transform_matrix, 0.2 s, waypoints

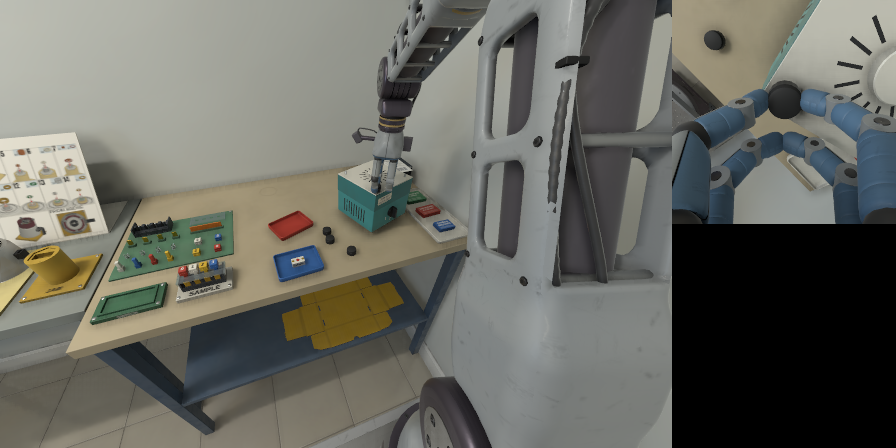R 827 -147 169, 0 1 -100, 82 -58 0, 21, tips 19 -17 147, 18 20 145, -18 4 142, -18 -7 142. Base. Head -19 39. Camera 320 162 503, 74 -26 -63, -33 -94 0
matrix: 0.578 0.816 0.002 0.827 0.816 -0.578 0.009 -0.147 0.008 -0.004 -1.000 0.169; gripper: 0.021; thumb: 0.019 -0.017 0.147; index: 0.018 0.020 0.145; middle: -0.018 0.004 0.142; ring: -0.018 -0.007 0.142
base: 0.000 0.000 0.000
head: -0.334 0.677

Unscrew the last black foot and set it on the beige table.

matrix: 0.102 0.995 0.004 0.838 0.995 -0.102 -0.001 -0.152 -0.001 0.004 -1.000 0.169; gripper: 0.006; thumb: 0.019 0.002 0.139; index: 0.018 -0.001 0.137; middle: -0.018 -0.008 0.136; ring: -0.018 0.006 0.136
